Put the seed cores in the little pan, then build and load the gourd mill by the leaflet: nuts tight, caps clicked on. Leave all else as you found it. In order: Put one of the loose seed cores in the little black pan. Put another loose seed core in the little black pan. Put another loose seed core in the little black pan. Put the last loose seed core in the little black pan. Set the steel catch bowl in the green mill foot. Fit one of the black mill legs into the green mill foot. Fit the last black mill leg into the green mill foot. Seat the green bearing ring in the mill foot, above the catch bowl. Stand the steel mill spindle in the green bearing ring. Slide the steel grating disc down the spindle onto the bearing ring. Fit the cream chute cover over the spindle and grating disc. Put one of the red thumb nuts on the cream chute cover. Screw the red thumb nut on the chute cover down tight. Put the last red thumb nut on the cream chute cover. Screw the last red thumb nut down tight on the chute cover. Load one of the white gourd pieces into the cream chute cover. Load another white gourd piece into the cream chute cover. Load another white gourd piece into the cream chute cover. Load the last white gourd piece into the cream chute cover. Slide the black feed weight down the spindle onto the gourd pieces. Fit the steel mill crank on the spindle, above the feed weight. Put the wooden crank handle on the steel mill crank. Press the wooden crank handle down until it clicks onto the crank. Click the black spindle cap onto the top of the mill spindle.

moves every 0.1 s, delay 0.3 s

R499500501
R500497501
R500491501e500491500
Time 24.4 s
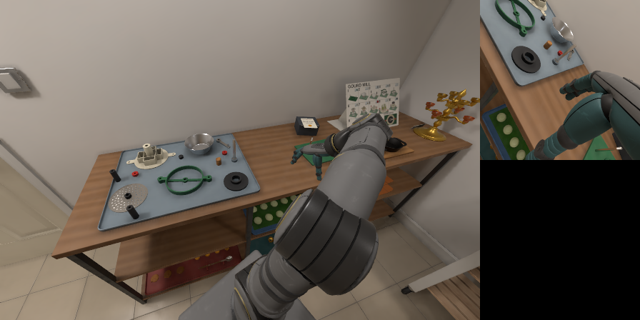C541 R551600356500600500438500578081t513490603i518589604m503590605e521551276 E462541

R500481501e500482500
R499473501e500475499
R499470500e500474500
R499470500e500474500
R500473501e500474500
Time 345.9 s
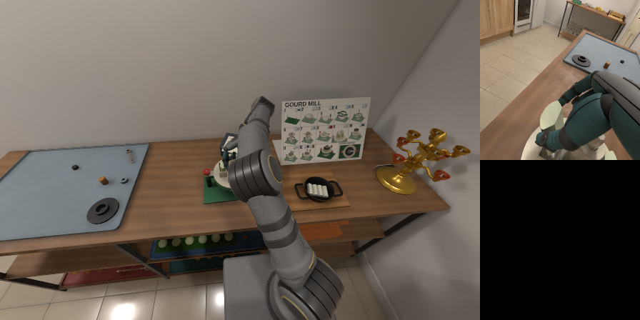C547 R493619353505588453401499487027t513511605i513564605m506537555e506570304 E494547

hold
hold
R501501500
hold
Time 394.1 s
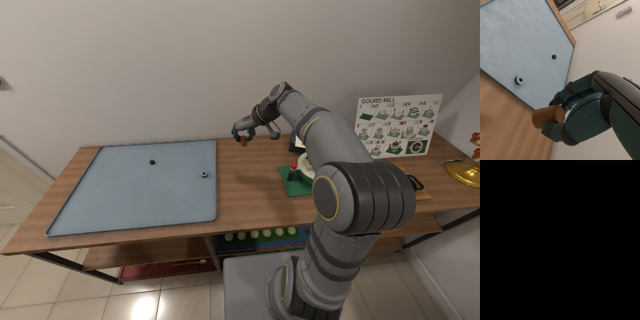C547 R504604373504596527402499518019t513524604i520556606m505555605e536550281 E494547

R568500496500515500500t501509498
R568500495500515500500m500498499
R568500495500516500500
R568500496499516500500
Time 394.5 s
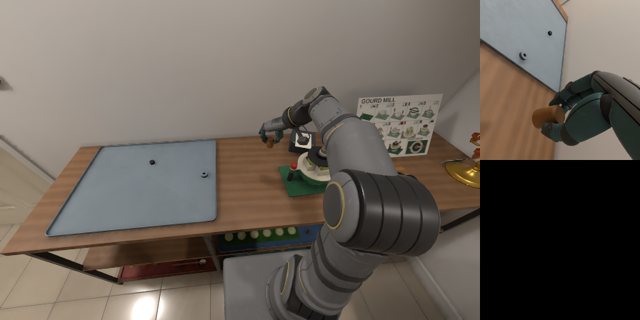C547 R528604371508596525407499537019t513523604i520556606m505555605e537549276 E494547

R568500496499516500500
R568500496500516500500
R568500495500516499500
R567500495500516499500
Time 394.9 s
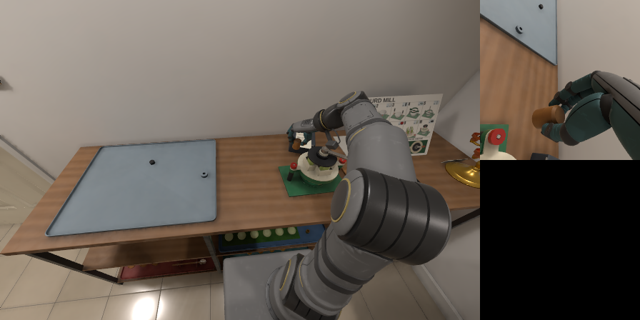C547 R552604369512597523415498553020t513523604i521555606m505555604e539549276 E494547

R567502496500515500500t502511497m500497499
R566504496500515500500
R559507497500514500500t502512497m500496499
R549509497500512499500t502513496i498491497
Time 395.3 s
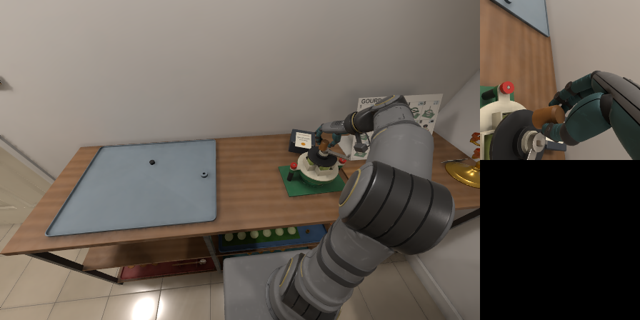C547 R575604368516597520427498568020t512523604i521555606m505555604e544550279 E494547

R531507498t502514496i498490497m500495498
Rt502512497i498491497m500496498
R504501500500501500500t502509498i499492498m500498499
hold
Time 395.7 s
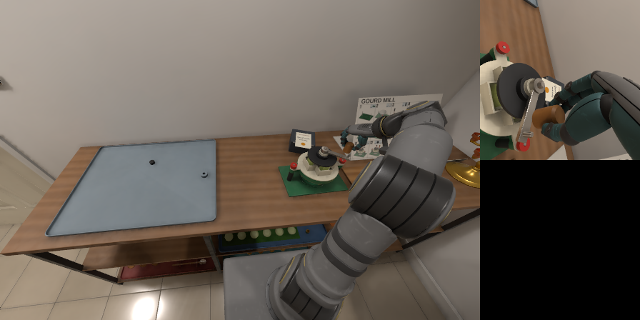C547 R596606366519597517439498580019t513523604i521555606m505555605e551553284 E494547

Ri499493498
hold
hold
R499500501
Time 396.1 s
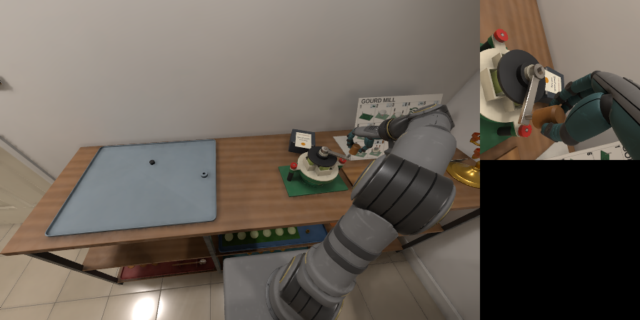C547 R600607366520597516442498581020t513523604i520555606m505555604e552554285 E494547

R498500501
hold
hold
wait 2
R501500501500500502500
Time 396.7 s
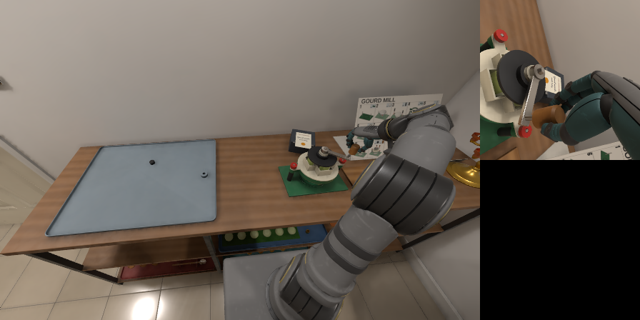C547 R600607366520597516442498581020t513523604i520555606m505555604e552554285 E494547

R501501502500500504500
R502501503499500506500
R502502503499500506500
R501507502
R500512501
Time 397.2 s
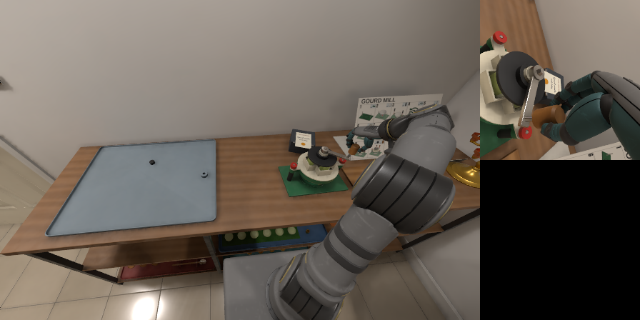C547 R600607366517597516442497581020t513523604i520555606m505555604e552554286 E494547

R499517501500500501500
R499517501
R499512501
hold
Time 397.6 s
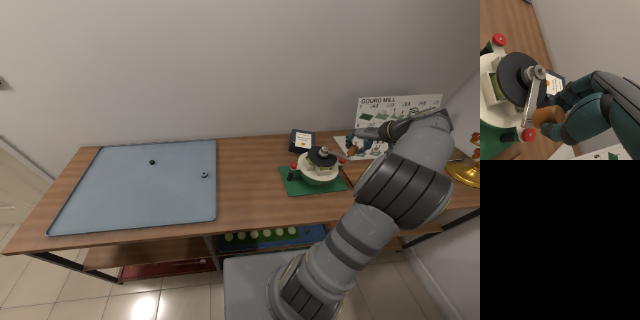C547 R600610367513598515442495581020t513523604i520555606m505555604e554555287 E494547

R500501500
hold
Rt500510498
Rt500507498i499494498
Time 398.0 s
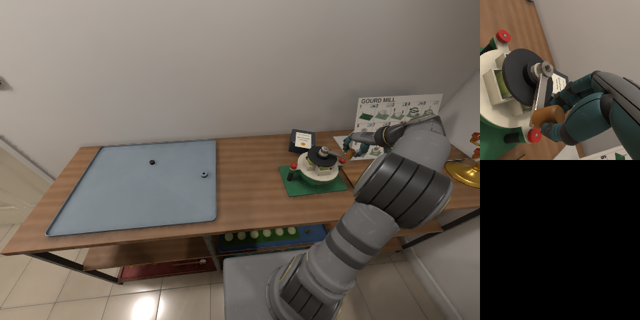C547 R600614367512598516442494581020t513523604i520555606m505555604e555556288 E494547

R500499501t500503500i500498500m500499500
R500498501t501500500i500501500m500501500
Rt501499500i500502500m500502500
Rt501498500i500502500m500502500
Rt500498500i500502500m500503500
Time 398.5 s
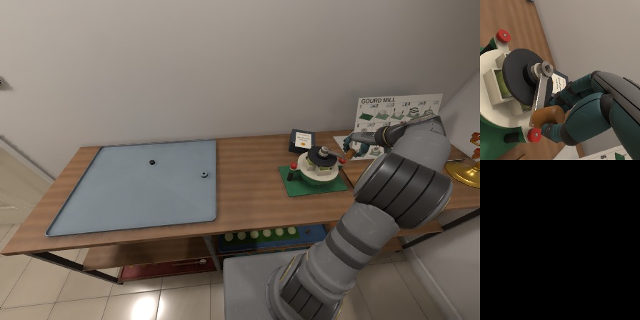C547 R600613367512598516442494581021t512522605i521556606m505555604e555556288 E494547

Rt500495500i500506500m500506500
Rt500494500i500507500
Rm500505501
R500497500499500500500t500499500i499501500m500501501
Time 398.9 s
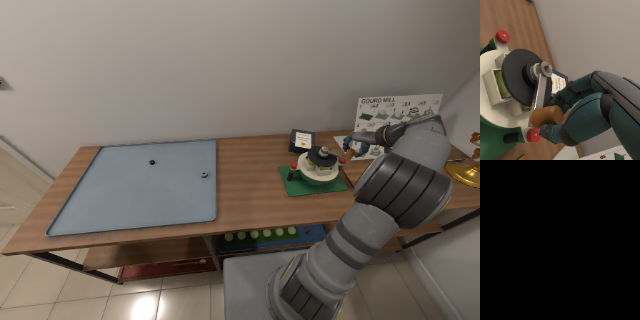C547 R600613367512598516442494581025t513520605i521558606m505558605e555556288 E494547

R499487502498502501500t500499500m500501501
R498478505497505503500
R497480512493513507500
R496489517490519510500
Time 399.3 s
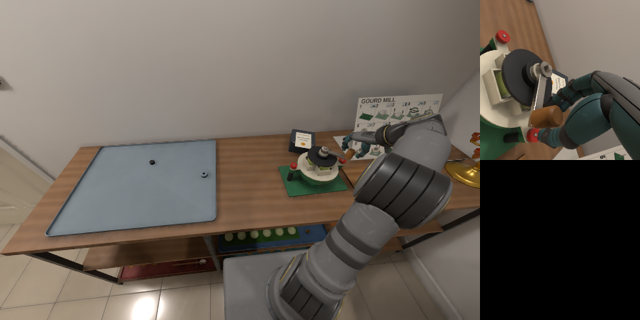C547 R600613367512598515442495581035t513515605i520564606m505563605e555556288 E494547

R496500517490519510500
R497506513493515508500
R501510505
R503512500499504502500
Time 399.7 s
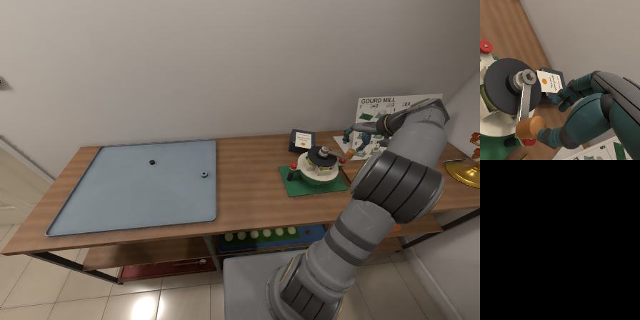C547 R598607370506600505456498590036t513515605i520563606m505563606e555557290 E494547

R503513498
R502514499
R500513501t500501500
R498513502
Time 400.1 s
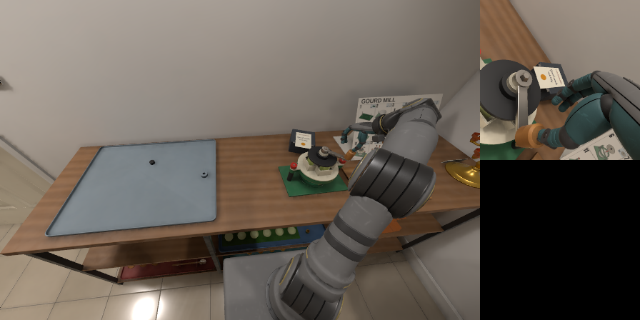C547 R598610372500600500465500594036t513514605i520563606m505563606e556558293 E494547

Rt501504500
R498510502
Rt504507500
hold
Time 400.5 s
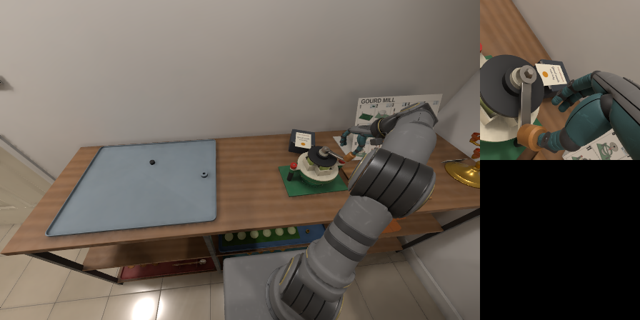C547 R599612372501600500466500594040t510511605i520563606m505563606e556558293 E494547

Rt505508500
Rt506509500
Rt506509499
Rt507509499
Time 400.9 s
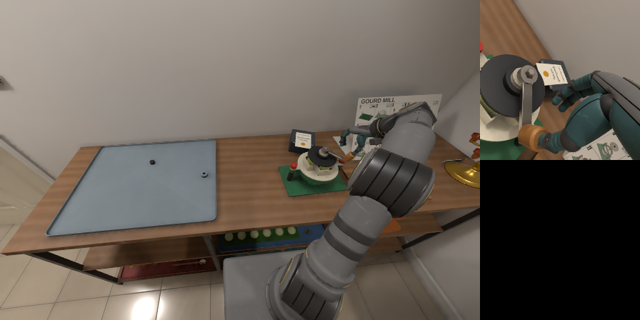C547 R599613372502600499466501594039t509511604i520563606m505563606e556558294 E494547

Rt507509499
Rt508509500
hold
hold
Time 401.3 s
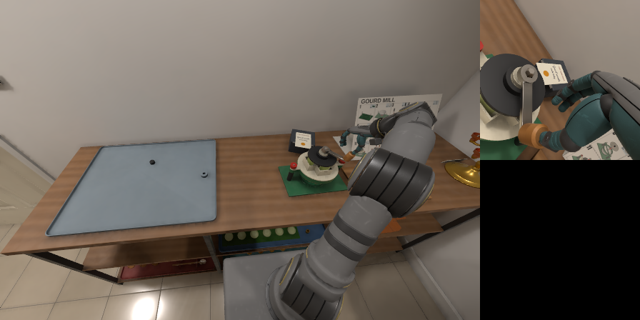C547 R599613372502600499466501594037t510514604i520563606m505563606e556558294 E494547

Rt507508500
Rt508508500
hold
hold
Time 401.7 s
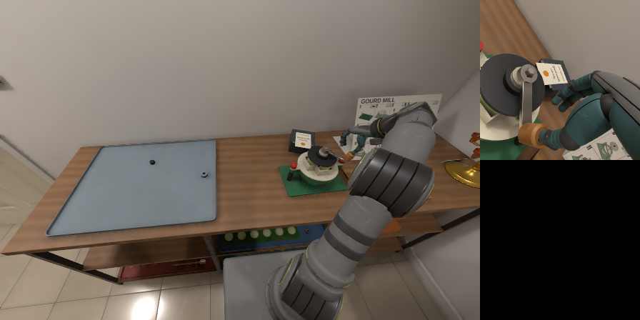C547 R599613372502600499466501594036t512515604i520563606m505563606e556558294 E494547

hold
R498512503
hold
hold
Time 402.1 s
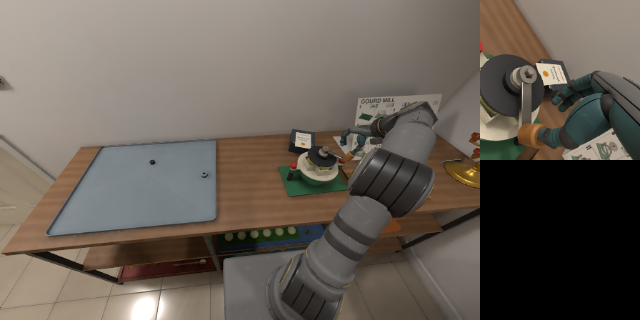C547 R599612372502600499466501594035t513516604i520563606m505563606e556558294 E494547

hold
Rt504506500
hold
Rt503505500
